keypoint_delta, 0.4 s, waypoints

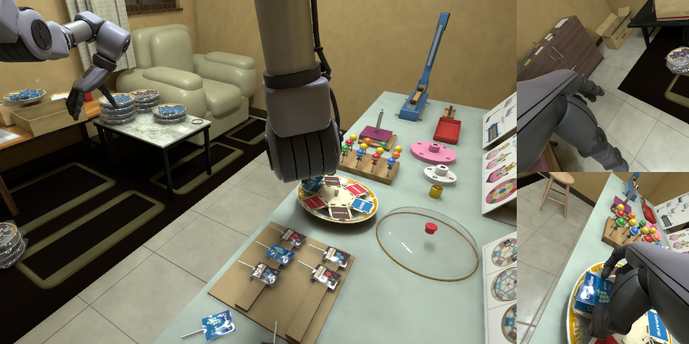R 176 504 763, -4 100 3, 67 1 74, 24, tips 15 19 109, 23 73 109, 5 43 73, -11 40 65, -27 38 58. L -495 362 913, 2 100 8, 85 -6 53, 96, tips 15 12 123, 26 -105 124, 5 -106 125, -16 -106 122, -40 -102 103. Base. Camera 572, 1 54 84, 100 -3 0

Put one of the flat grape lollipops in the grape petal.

R501523495502501508498500500t500501499i500499500m500500499r500500500l500500499 L500500500
